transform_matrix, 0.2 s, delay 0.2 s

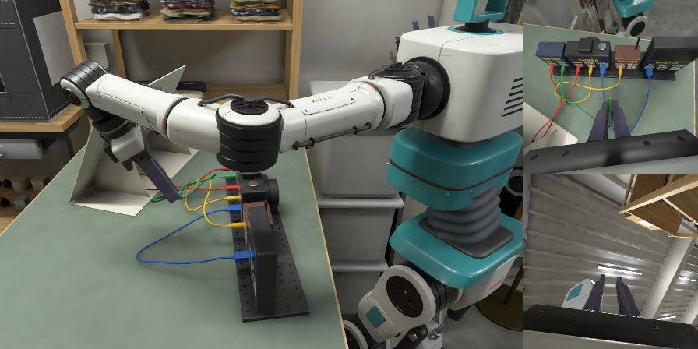R 285 -131 406, 16 36 92, 62 69 -38, 26. L 270 594 134, -9 -41 -91, -98 22 0, 11. Base. Camera -362 783 549, 73 -47 -51, -54 -84 1
right matrix: 0.771 0.617 0.156 0.285 -0.627 0.691 0.360 -0.131 0.114 -0.375 0.920 0.406; gripper: 0.026
left matrix: -0.197 -0.976 -0.087 0.270 -0.886 0.216 -0.412 0.594 0.420 -0.005 -0.907 0.134; gripper: 0.011
base: 0.000 0.000 0.000

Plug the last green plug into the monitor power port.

right matrix: 0.771 0.617 0.157 0.285 -0.627 0.691 0.360 -0.131 0.114 -0.375 0.920 0.406
left matrix: -0.269 -0.952 -0.146 0.219 -0.840 0.306 -0.447 0.606 0.470 0.002 -0.882 0.118; gripper: 0.000
